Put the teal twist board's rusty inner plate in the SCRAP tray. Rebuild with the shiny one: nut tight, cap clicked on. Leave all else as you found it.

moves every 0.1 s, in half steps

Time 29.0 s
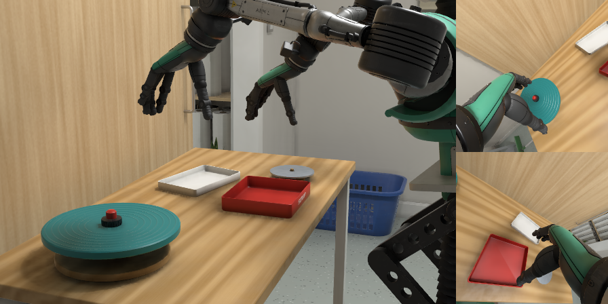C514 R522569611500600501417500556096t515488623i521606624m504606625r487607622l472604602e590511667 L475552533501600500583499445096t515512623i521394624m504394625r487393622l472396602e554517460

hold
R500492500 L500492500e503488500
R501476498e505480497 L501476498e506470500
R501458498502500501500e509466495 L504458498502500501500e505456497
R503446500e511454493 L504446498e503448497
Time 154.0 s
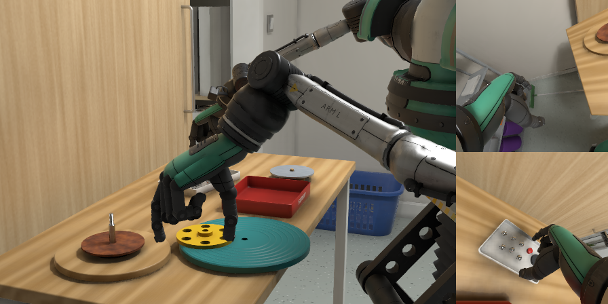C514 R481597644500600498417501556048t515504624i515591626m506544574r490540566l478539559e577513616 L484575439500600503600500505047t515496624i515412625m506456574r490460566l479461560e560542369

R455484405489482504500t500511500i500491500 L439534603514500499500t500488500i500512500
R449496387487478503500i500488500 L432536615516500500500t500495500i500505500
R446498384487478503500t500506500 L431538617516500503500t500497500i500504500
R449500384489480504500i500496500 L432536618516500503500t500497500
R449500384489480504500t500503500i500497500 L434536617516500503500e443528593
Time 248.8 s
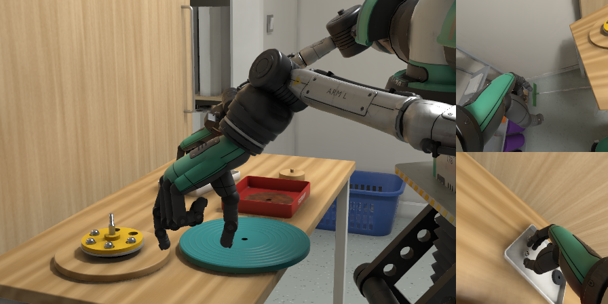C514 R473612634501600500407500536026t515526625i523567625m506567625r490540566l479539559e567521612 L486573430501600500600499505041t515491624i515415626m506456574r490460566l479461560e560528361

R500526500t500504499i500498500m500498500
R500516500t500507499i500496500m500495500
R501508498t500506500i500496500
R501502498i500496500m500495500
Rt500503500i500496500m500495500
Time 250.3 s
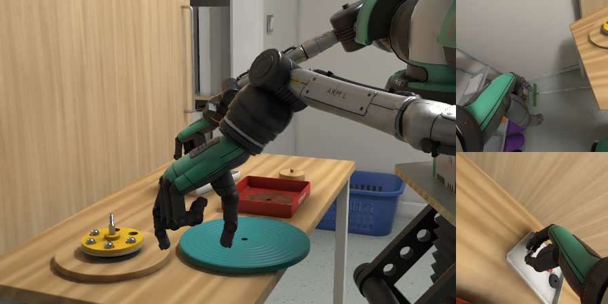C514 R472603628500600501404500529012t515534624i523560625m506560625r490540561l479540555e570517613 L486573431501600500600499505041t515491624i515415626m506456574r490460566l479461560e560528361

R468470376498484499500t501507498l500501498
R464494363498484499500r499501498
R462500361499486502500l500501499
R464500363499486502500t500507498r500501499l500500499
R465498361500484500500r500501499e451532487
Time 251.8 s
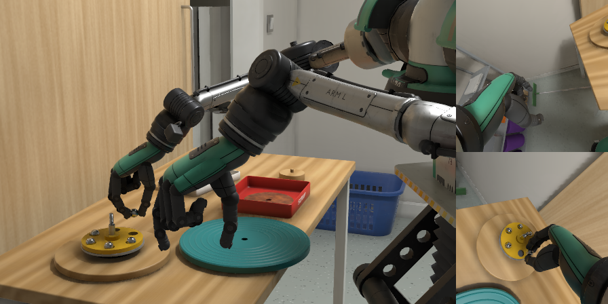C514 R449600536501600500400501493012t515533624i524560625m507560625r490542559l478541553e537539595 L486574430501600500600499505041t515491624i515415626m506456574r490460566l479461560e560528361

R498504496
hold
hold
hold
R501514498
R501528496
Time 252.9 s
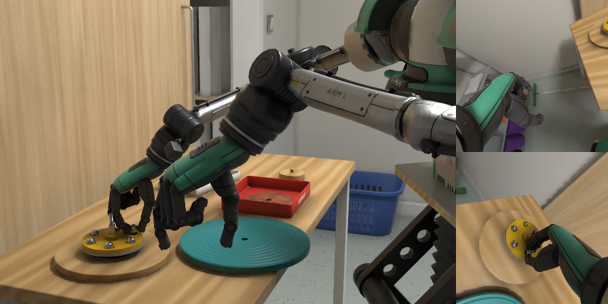C514 R449607535500600500400500493012t515533624i524560625m507560625r490542559l478541553e536542593 L486573431501600500600499505041t515491624i515415626m506456574r490460566l479461560e560528361

R500504500t500499500i500501500m500501500
Rt500499500i500502500m500502500
Rt500499500i500503500m500503500
R500502500t500498499i500504500m500504500
Rt500497499i500505500m500505500
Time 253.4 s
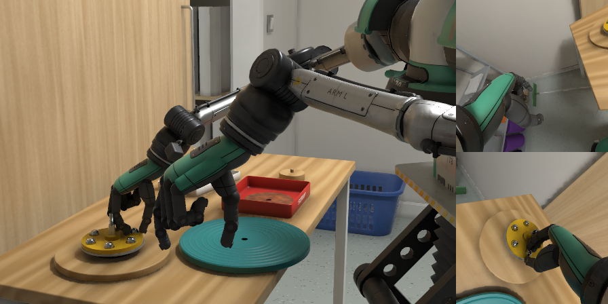C514 R450608535500600500400500493016t515531624i523561624m506562625r490542559l478541553e536542593 L486573430501600500600499505041t515491624i515415626m506456574r490460566l479461560e560528361

Rt500497500i500506501
Rt500499500i501505501m500503501
R497488503500502500500t500498500i501509501m500505501r500500502l500499502
R498466509500506500500i501510501m500506501r500499505l500499504
R502452541500514500500i501509501m500503501l500500503
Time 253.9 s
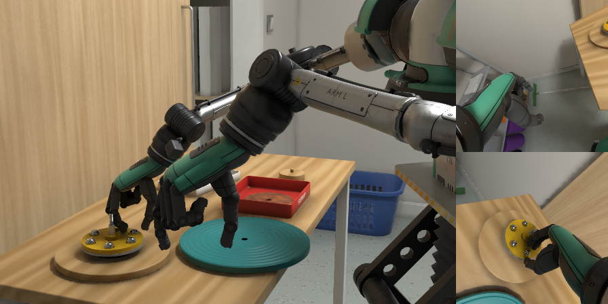C514 R449605536500600500400500495027t515527624i524570625m506569625r490541561l478540555e537541594 L486574430501600500600499505041t515491624i515415626m506456574r490460566l479461560e560528361

R512456588501520498500i500501500m500499500r500498503l500500502
R520474626501524498500i500496500r500500502l500500502
R522488639500524500500i500495500r500500502e559456547
R522498639500524500500m500499500l501500501
R519498639500526500500
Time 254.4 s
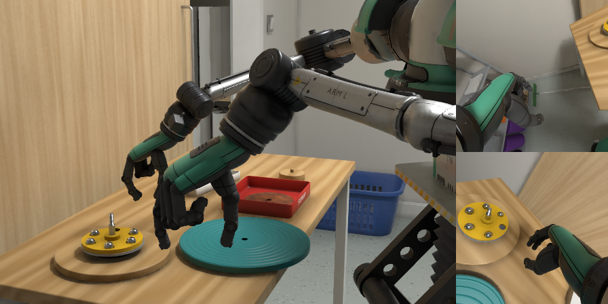C514 R453599565500600500401500514026t515527624i524568626m506568625r490540565l478540558e549532605 L486573431501600500600499505041t515491624i515415626m506456574r490460566l479461560e560528361

R520500637501526498500l501499501
R520498637500524500500
R522500639500524500500
R522500639500526500500
R522500639501526498500
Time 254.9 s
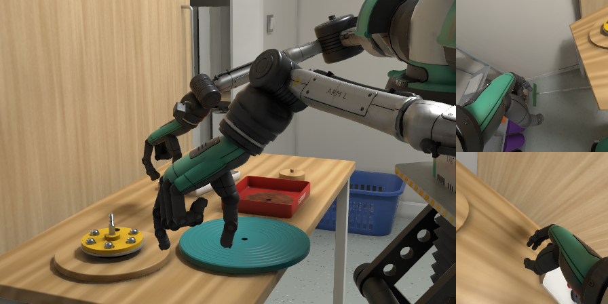C514 R459599600500600500407500536026t515527624i524568626m506568626r490540566l479539559e561525610 L486573430501600500600499505041t515491624i515415626m506456574r490460566l479461560e560528361

R520498637501524498500
R520508635503524500500
R520524632502526501500
R516538599502522501500
R509546555500514500500
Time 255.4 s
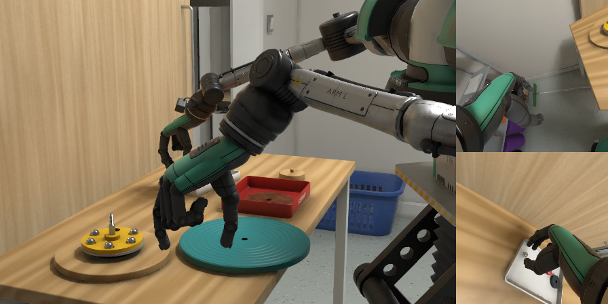C514 R463603633500600500417500555026t515527624i524568626m506568626r490540566l479539559e562524611 L486573430501600500600499505041t515491624i515415626m506456574r490460566l479461560e560528361

R504540517500508500500
R502526501
R500510500503502500500
hold
hold
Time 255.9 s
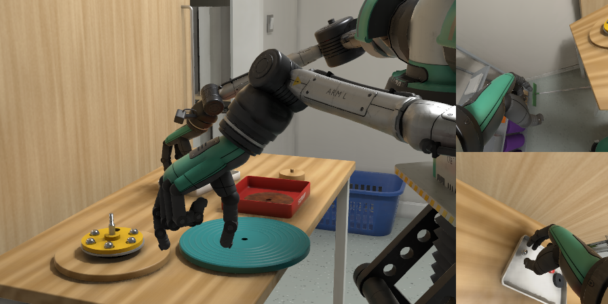C514 R464609636501600500419500558026t515527624i524568626m506568626r490540566l479539559e561527610 L486573430501600500600499505041t515491624i515415626m506456574r490460566l479461560e560528361

R498502499500502500500
R496514502500506500500
R492528506500510500500
R493532505500510500500
R496528502502510501500t500501501i500497500m500497500e482510493
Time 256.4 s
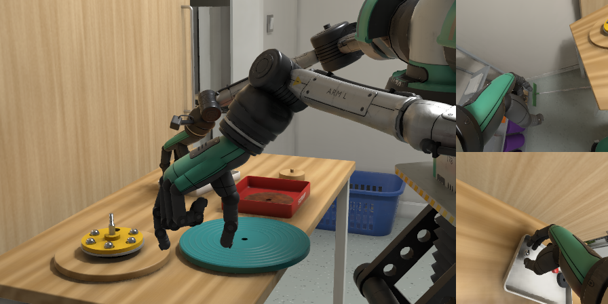C514 R462614636501600500422501563026t515527624i524568626m506568626r490540566l479539559e558530609 L486573430501600500600499505041t515491624i515415626m506456574r490460566l479461560e560528361

R499518502t500503501i500494500m500495500
R499508502502504501500t500504500m500494500
Rt500506500i499494500m500494500
R501502498t500506500i499494500m500494500
Rt500505500i500495500
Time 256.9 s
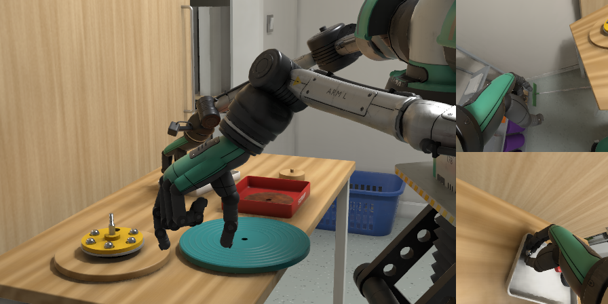C514 R462616637500600501424500565013t515532625i524560626m506560626r490540566l479539559e556530608 L486573430501600500600499505041t515491624i515415626m506456574r490460566l479461560e560528361

Rt501504499i500498499m500498499
Rt501508497i499497498m500497498r500500498l500500499
Rt502512496i499495498m500495497r500500497l500500497
R500496500r500500497
R500476500500496500500t501507498i499496499m499497499r500500497l501501497
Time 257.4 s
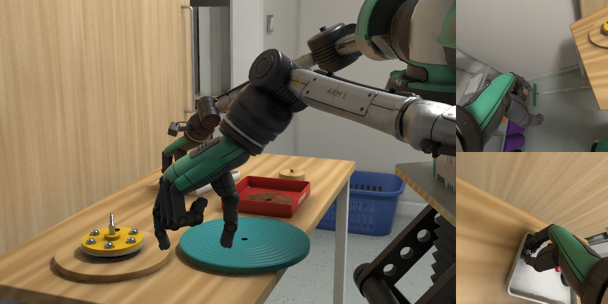C514 R462616636500600501424500565011t515533624i524559626m507559625r490540563l479539557e556530608 L486573430501600500600499505041t515491624i515415626m506456574r490460566l479461560e560528361

R498450496500490500500r500500497
R492422472498482499500r500500497l500501498
R484410442497476500500r500500497l500500498
R475432406499472502500
R471468379500470500500r500501498l500501498
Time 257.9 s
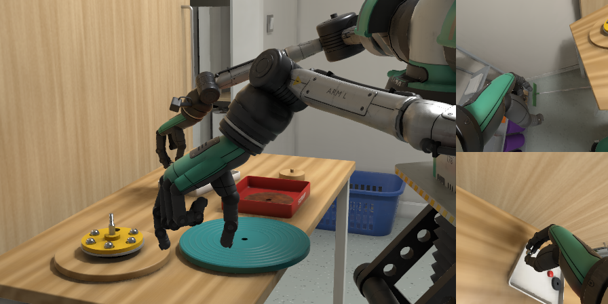C514 R460600626500600501415499552011t515533624i524560626m506558625r490540559l479540553e561524611 L486573430501600500600499505041t515491624i515415626m506456574r490460566l479461560e560528361

R467494365498470499500
R465500364498472499500
R465500364498472499500t500507498r499502499
R468500364498472499500
R468498364499472502500e457522480
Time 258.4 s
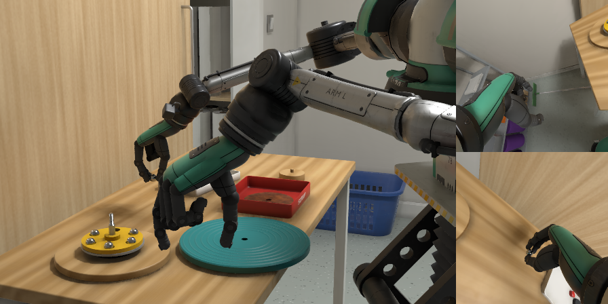C514 R452599591501600500404501529011t515533624i524560626m506559625r490542557l478542552e554529607 L486573430501600500600499505041t515491624i515415626m506456574r490460566l479461560e560528361

R467498365499472502500e451524474
R467500365500472500500e446526468
R467502365498472499500e441530461
R467500365500472500500e441528455
R470502371499472502500e441526453
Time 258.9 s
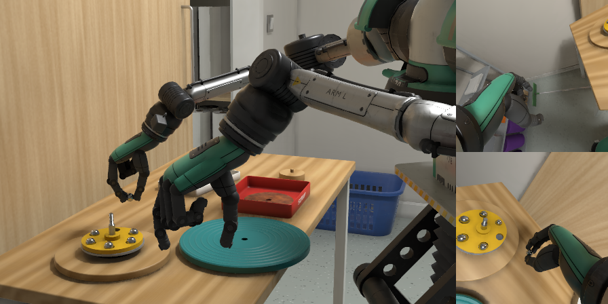C514 R443599557501600500400501505011t515533624i524560626m506559625r490543557l478542552e540536599 L486574430501600500600499505041t515491624i515415626m506456574r490460566l479461560e560528361

R477500397499478502500
R484504432500486500500
R490502465500492500500
R497504485
hold
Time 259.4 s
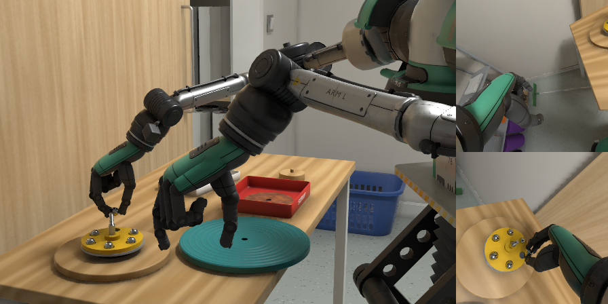C514 R440600540501600501400501493011t515533624i524560626m506559625r490543557l478542552e532539591 L486573430501600500600499505041t515491624i515415626m506456574r490460566l479461560e560528361

R501502498
hold
hold
hold
R500514503
R500528503
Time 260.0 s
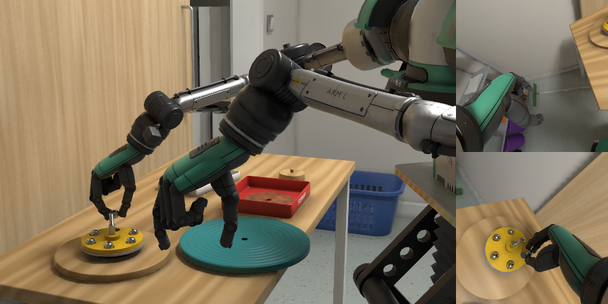C514 R440602541501600500400501493011t515533624i524560626m506559625r490543557l478542552e533539591 L486573430501600500600499505041t515491624i515415626m506456574r490460566l479461560e560528361

R502534501
R500526500
R500518500
R500510500t500505499i499497499m500498499
R500506500t500502500i500499500m500499500
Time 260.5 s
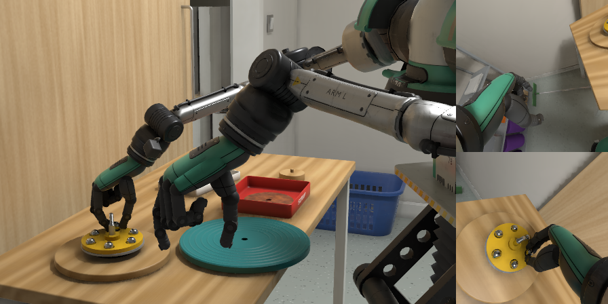C514 R439607540500600500400500493011t514533625i523559626m506559625r490543557l478542552e532542590 L486573430501600500600499505041t515491624i515415626m506456574r490460566l479461560e560528361

Rt500499500i500501500m500501500
R502504501i500502500m500502500
Rt500499500i500503500m500502500
Rt500498500i500504500m500503500
Rt501495500i500507500m500506500r500499501l500499501
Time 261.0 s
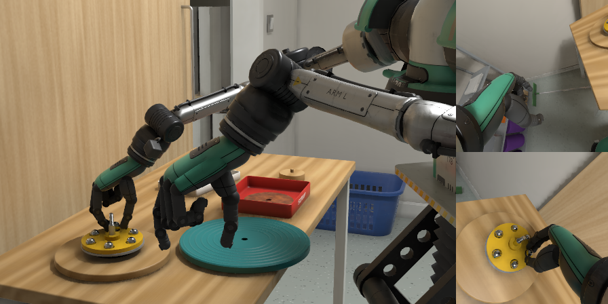C514 R440607540500600500400500493015t514531624i523562625m506561625r490543557l478542552e533542590 L486573430501600500600499505041t515491624i515415626m506456574r490460566l479461560e560528361

Rt501494500m500507500r500498503l500498504
Rt501494500i500506501m501506500r501497504l500500503
Rr500499506l500500503
R502490501t500492500i501509501m501508500l500500503 L504504514t500506501i500494500
R502466501500502500500t500490500i501517500m500511500r500501503l500500502 L509510533t500509501i500490500
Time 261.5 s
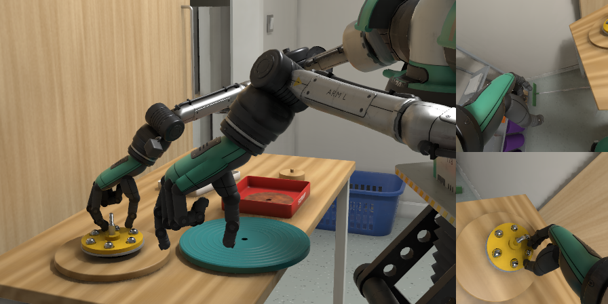C514 R440606541500600500400500493035t515522624i524572626m507572625r490540564l478540557e533542590 L487574432501600500600499505046t515495625i515412626m506456574r490460566l479461560e560529361

R518440513497502500500t500486500i500518499m500513500r500500502l501500502 L516518568502500501500t500508500e455528525
R548422530497504500500t500485500i500514499m500514500r500500502 L520526600504500501500e430542546
R581434550497506500500t500483500i500512500m500515500 L529532621
R603464563496506499500t500489500i500508500m500511500l500499501 L538534626503500500500
R617490569494504498500 L544534625504500501500
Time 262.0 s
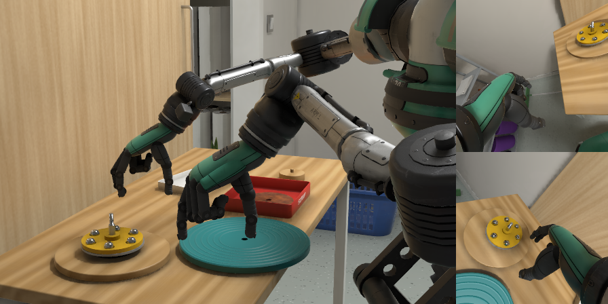C514 R457593551499600498400499497078t515500625i524593625m507593625r490540566l478540559e546533603 L493581459500600503600500505055t515501624i515406626m506456574r490460566l479461560e543540374

R618498571496504499500 L539534624e432556597
R620500569496504499500 L536534625503500503500e437552606
R620500569496504499500 L535534623504500501500e447548612
R620502569495504496500 L536538625e460546616
R620502569495506496500 L535538623504500501500e472540617
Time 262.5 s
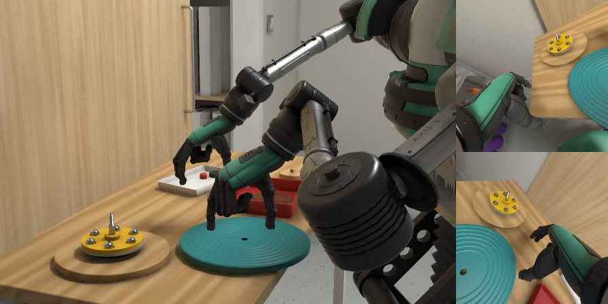C514 R486593569499600495400499500080t515499624i524594625m507594625r490540566l478539559e575513613 L503591491499600506600500505055t515501624i515406626m506456574r490460566l479461560e528554401

R606528563496506499500e587432492 L532556608e490538602
R587566549496504499500e552472494 L524584583504500501500e508540575
R555580531496504499500 L514590551e516534540
R525570513 L505576522e515524513
R506546502 L499548504
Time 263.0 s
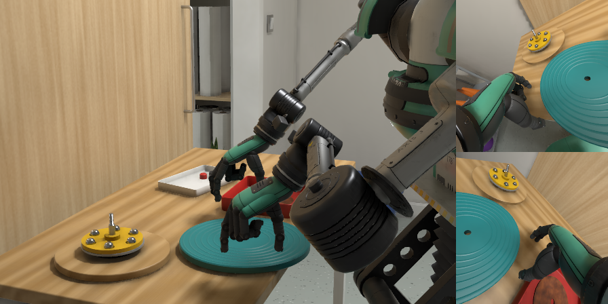C514 R501608578499600492400499504080t515499624i524594625m507594625r490540566l478539559e586507612 L507609507499600508600501505055t515501624i515406626m506456574r490460566l479461560e529562418

R501526498 L500528497503500500500
R502512501 L500510497
hold
L500500500
hold
hold
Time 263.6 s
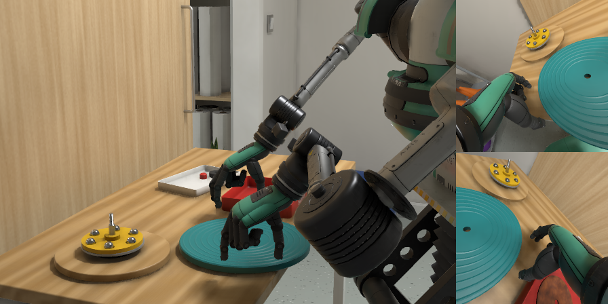C514 R501610578499600492400500504080t515499624i524594625m507594625r490540566l478539559e584509613 L507611506499600509600501505055t515501624i515406626m506456574r490460566l479461560e530563417

R500502497 L500502500
R502516491 L500518500
R504534485 L499534502
R505540488 L499540502
R502538494 L499536502
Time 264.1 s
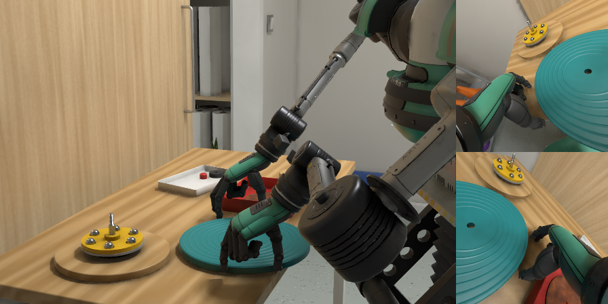C514 R502617576499600492400500504080t515499624i524594625m507594625r490540566l478539559e581512613 L507618507499600509600501505055t515501624i515406626m506456574r490460566l479461560e531565418

R501524498 L500524500
R500514500 L500512500
R503510500
Rm499502501
L499502502
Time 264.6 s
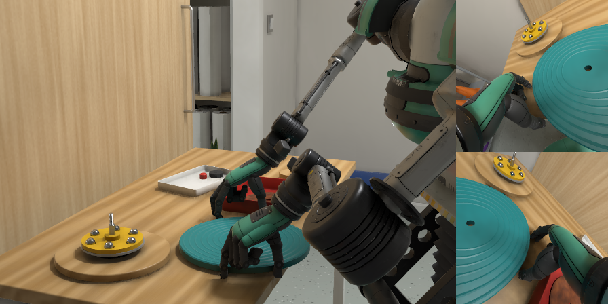C514 R502618575498600492400498504079t515499624i524594625m506593624r490540566l478539559e580514613 L507620507499600509600501505055t515501624i515405626m506456574r490460566l479461560e532566418

Rm499502502
hold
L500502500500500500500
R503508497m500503502 L499500504i500501500
R502502491 L498500509499500502500
R502500486 L497498516
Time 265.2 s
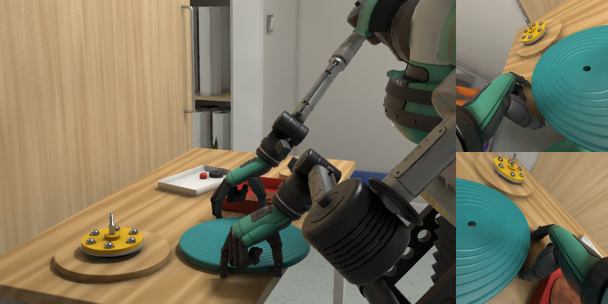C514 R502618575498600492400498505080t515499624i524594625m505595626r490540566l478539559e580514613 L507620508497600508600502505055t515501624i515406626m506456574r490460566l479461560e532566419

R501502480 L499498520e493496518
R501502477 L499500520
R502502476m501501500 L499500520t501499500
R504502477i501500501 L500500518
Rt505500500m502499500 Lt505498501
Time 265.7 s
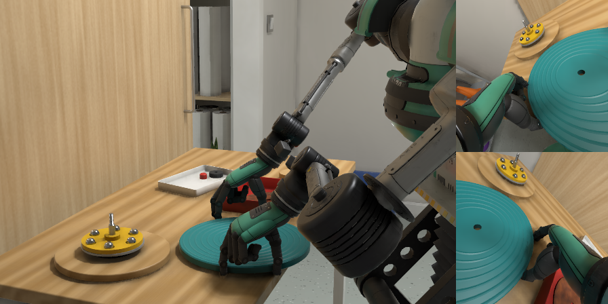C514 R502618572498600493400499506081t509500624i520595625m506597626r490540566l478539559e579514613 L506620511497600507600502506056t509502624i511406625m506456574r490460566l479461560e531566423

R501502483496498499500t506500501i504497501m501502500 Lt508498501i505500500
Rt506502501m500500499r500500498l501500499 L501500511503504500500t509497501
Ri504496500l501500498 Lt510497501i506500501
Rr500500497 L501498511t512497501i507500501
Lt507493501i504508501
R500500484 L500496513t505488501i503513501
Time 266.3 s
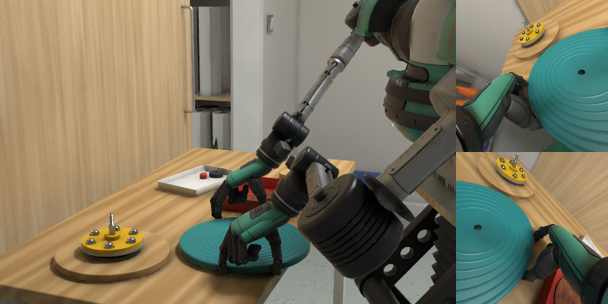C514 R502618572499600493400499506081t509500624i520595625m506597625r490540563l479539557e579514613 L506620511498600508600502506056t510502624i512406625m506456574r490460566l479461560e532566422

R499496486 L500492513t505487501i503514501
R499490486 L500486513t505486501i503514501
R500482484 L501478511
R500472484 L503468513t506487501
R497460482 L499458510t506498501i503502501
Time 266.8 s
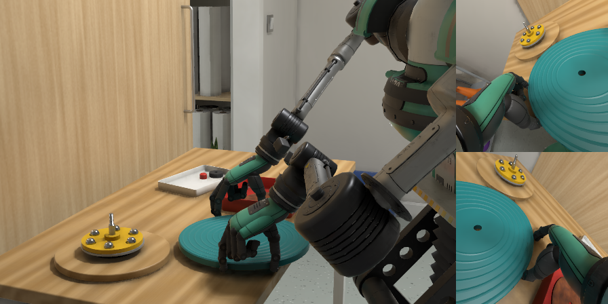C514 R502615572499600493400499506081t509500624i520595625m506597625r490540563l479539557e580513613 L506618511498600507600502506051t509498624i512409625m506456574r490460566l479461560e531565423

R487450481 L491448508t506496501i503504501m500500499r500500499l500500499
R475436479 L479432506m500500497r500499498l500500498e479474500
R464418478 L469414506l501500497e472466502
R452410476 L455406504r500500498e470462501
R438416471 L440412500e473464498
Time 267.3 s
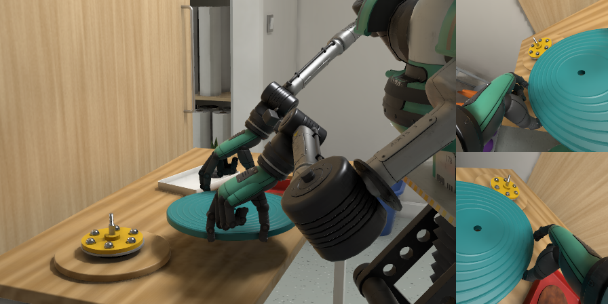C514 R495599571499600493400499506081t508500624i520595625m506597625r490540563l479539557e583509613 L499601510498600508600502506052t509499624i512407625m506456571r490459564l479461557e526559422

R422436468 L426432495e475464495
R408462467 L411460494e480470493
R401484466 L401480493e484474494
R396494465 L397490492e486478498
R396496465 L397490492e487478503
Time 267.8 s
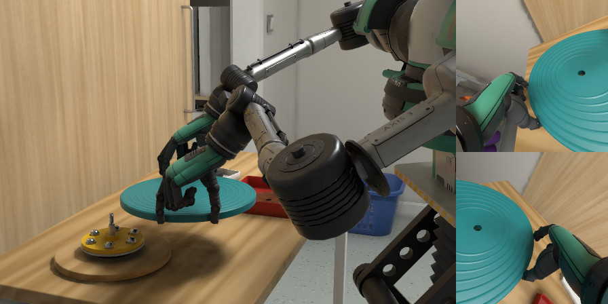C514 R472592567499600492400500506081t508500624i520595625m506597625r490540563l479539557e567519612 L476594505499600507600501506052t509499624i512407625m506456571r490460563l479461557e522552420

R397496464 L400492492e488478508
R397496464499496502500 L401492493e487478515
R396496465 L400494492e486478520
R408496467 L410494495e488480524
R425494471 L428492499
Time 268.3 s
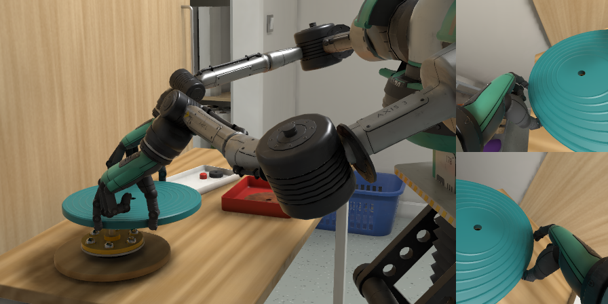C514 R447593562500600492400500506081t508500624i520595625m506597625r490540563l479539557e546530604 L451594500499600507600501506052t509499624i512407625m506456571r490460563l479461557e519547423

R448492475 L451490503
R468492479 L471490507
R483492480 L487490510
hold
hold
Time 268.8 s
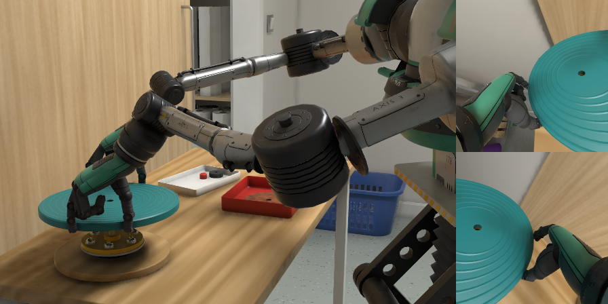C514 R439593560499600492400500506081t508500624i520595625m506597625r490540563l479539557e540532599 L442594499498600507600501506052t509499624i512407625m506456571r490460563l479461557e518545426

hold
hold
R500490487500498500500 L503494515504504501500
R500490487501498498500 L503496515506504500500
R500494487 L503498515506504500500
R502498486 L504500514
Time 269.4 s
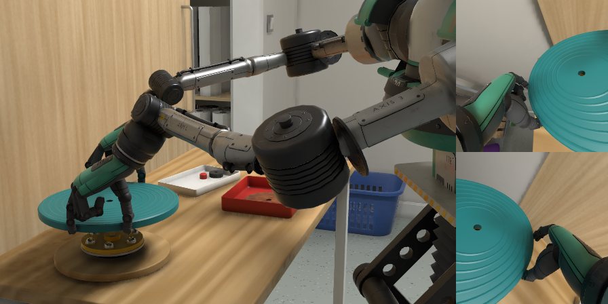C514 R438593561500600494400500506081t508500624i520595625m506597625r490540563l479539557e539532599 L442595499499600509600500506052t509499624i512407625m506456571r490460563l479461557e518546426

R502502486e494496498 L506502515
R502502486 L506502515
R500502484 L504500514
R500500484 L504498514
hold
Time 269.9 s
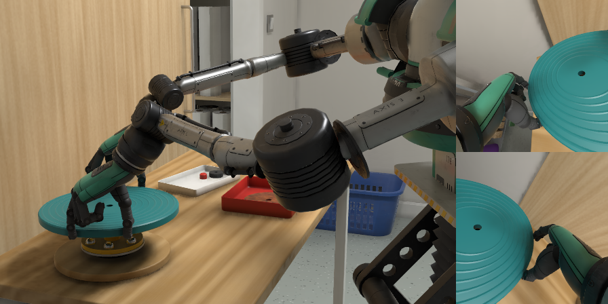C514 R438595561500600494400500506081t508500624i520595625m506597625r490540563l479539557e539532599 L442598499499600509600500506052t509499624i512407625m506456571r490460563l479461557e518547426

hold
R503492484
hold
L505492512
R503496484 L505494512
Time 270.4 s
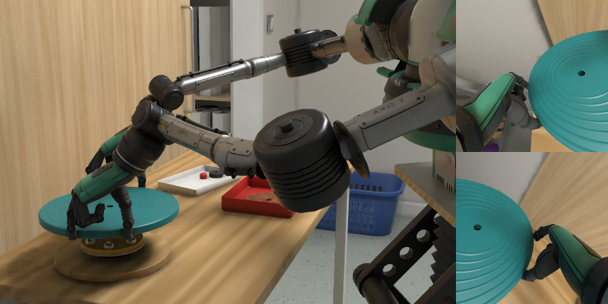C514 R439595561500600494400500506081t508500624i520595625m506597625r490540563l479539557e539532599 L442598499499600509600500506052t509499624i512407625m506456571r490460563l479461557e518547426

R503498484 L507498514
R503504484 L507502514
R503508484 L504506514
R503512484 L504510514
R500514484 L504512514
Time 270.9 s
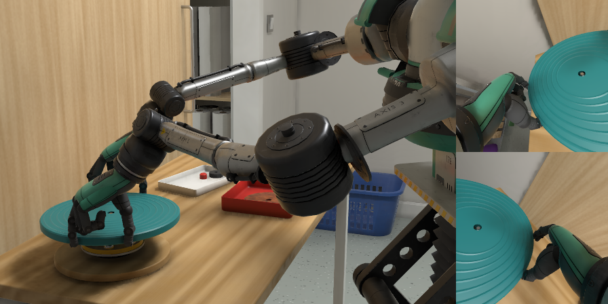C514 R439599561500600494400500506081t509500624i520595625m506597625r490540563l479539557e539533599 L443602499499600509600500506052t509499624i512407625m506456571r490460563l479461557e519548427

R500512484 L504512514
R501508483 L504508514
R501504483 L505504512
hold
hold
hold
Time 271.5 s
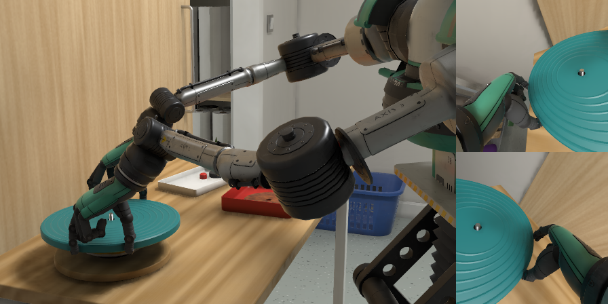C514 R439602561500600494400500506081t508500624i520595625m506597625r490540563l479539557e538534598 L443604499499600509600500506052t509499624i512407625m506456571r490460563l479461557e519549427

R501498483 L503496513
R501504483 L503502513
R501508483 L505508512
R501508483 L505506512
R501504483 L503504513
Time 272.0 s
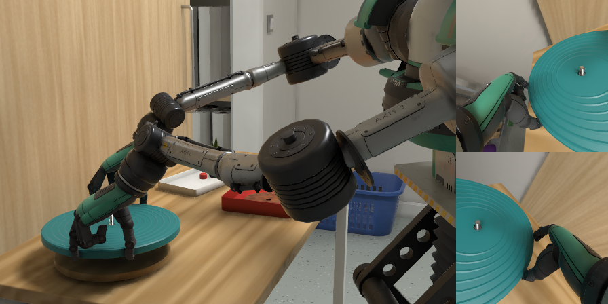C514 R439605561500600494400500506081t508500624i520595625m506597625r490540563l479539557e538535597 L443607499499600509600500506052t509499624i512407625m506456571r490460563l479461557e520550428

R501500483 L503500513
R501502483498496499500
R501502483
hold
hold
R502502488t506501501i502497501m500501500l500500499 L504496508t506497501i504504501m500500499l500499500
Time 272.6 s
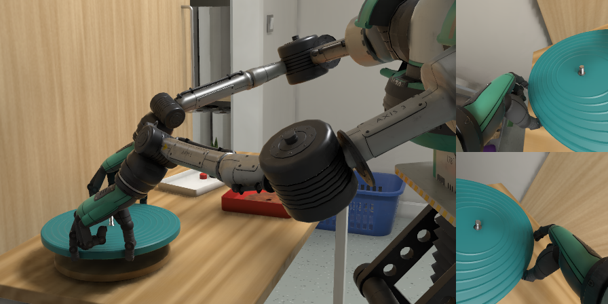C514 R439604561500600494400500506081t508500624i520595625m506597625r490540563l479539557e538535597 L443607499499600509600501506052t509499624i512407625m506456571r490460563l479461557e520551428

R501502493t506498501i502500501m500502500r500500501l500500501 L503496503t506501501i503500501m500500501r500500501l500500501
R501502498t506494500i502504501m500503500r500500502l500500502 L504498498t505506501i503494501m500500503r500500502l500500502
R502500501t506494500i502505500 L502498494t505508500i503493500e497496487
R502500504t506494500i503504500r500500502 L501498493t504507500i503495500r500500502l500500502
R499496507t506496500i503502500m500501500l500500501 L499494492i502498500
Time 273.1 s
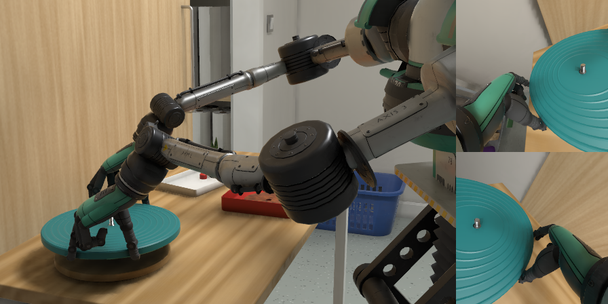C514 R439605561500600493400501504094t513492624i523601625m506600625r490540566l479539559e538535598 L443607498499599510600501504065t515508624i515399625m506456574r490460566l479461559e520550426

R500480506 L501480493t500501500
R500464503t504500500i501499500 L501464496t500499500i500501500
R500468500t502501500i500499500 L501470498
Rt499501500
Rt498501500
